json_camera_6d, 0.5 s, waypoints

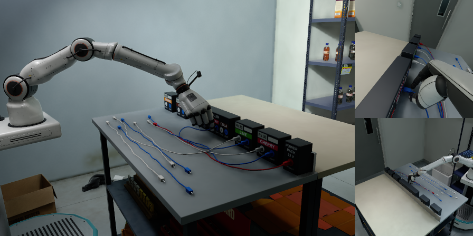R 145 40 1426, 38 82 42, 37 28 -88, 1, tips 17 52 176, 22 86 179, 10 64 89, -15 61 80, -31 59 72. Base. Camera 492, -4 -96 -28
{"arm": {"position": [0.145, 0.040, 1.426], "rotation": [0.848, -0.491, 0.200, 0.373, 0.283, -0.884], "gripper": 0.001, "thumb": [0.017, 0.052, 0.176], "index": [0.022, 0.086, 0.179], "middle": [0.010, 0.064, 0.089], "ring": [-0.015, 0.061, 0.080], "little": [-0.031, 0.059, 0.072]}, "base": [0.000, 0.000, 0.000]}

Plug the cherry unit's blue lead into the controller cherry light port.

{"arm": {"position": [0.144, 0.047, 1.428], "rotation": [0.849, -0.489, 0.200, 0.372, 0.284, -0.884], "gripper": 0.004, "thumb": [0.021, 0.048, 0.176], "index": [0.022, 0.085, 0.178], "middle": [0.009, 0.060, 0.101], "ring": [-0.015, 0.058, 0.090], "little": [-0.030, 0.056, 0.082]}, "base": [0.000, 0.000, 0.000]}
